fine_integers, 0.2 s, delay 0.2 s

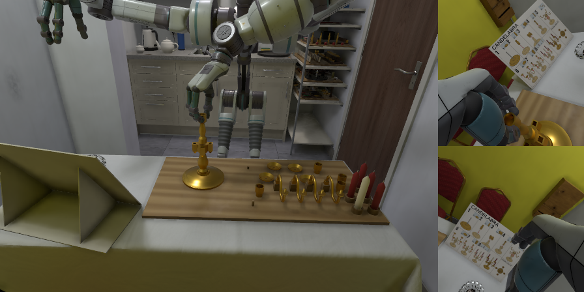R 605 -509 488, 0 0 -100, 100 0 0, 119, tips 21 -14 152, 30 130 154, 6 130 155. L 619 -83 259, 1 2 -100, -88 48 0, 17, tips 21 -39 153, 34 -77 154, 9 -77 154. Base. Camera 1419 96 565, -88 -14 -46, -16 99 1
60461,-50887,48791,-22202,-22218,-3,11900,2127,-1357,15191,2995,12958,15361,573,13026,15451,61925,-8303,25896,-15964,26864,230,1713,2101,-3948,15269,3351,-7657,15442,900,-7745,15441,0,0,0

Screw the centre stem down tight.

60388,-50957,48794,-22202,-22214,24,11900,2125,-1353,15192,2996,12954,15362,572,13023,15453,61911,-8256,25909,-8548,30178,59,210,2394,-6506,14396,3116,-6337,15010,858,-6514,14919,2,9,3
